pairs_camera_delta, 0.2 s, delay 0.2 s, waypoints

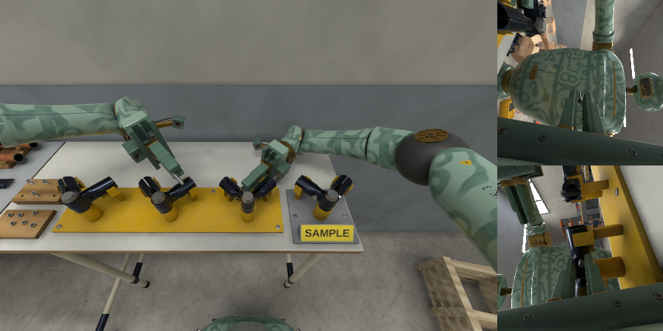R -3 46 450, -68 56 -47, -5 60 80, 16. L -135 5 341, 69 56 -47, -6 -60 -80, 9. Base. Head 0 50. Camera 450, 0 -64 -77

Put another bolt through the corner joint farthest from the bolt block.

R: position x=+5 y=-9 z=-1 rotation rx=+0.1 ry=-0.4 rz=+0.2 | L: position x=-1 y=+0 z=+0 grip=-9 | base forward=+0 left=+0 turn_left=+0.0
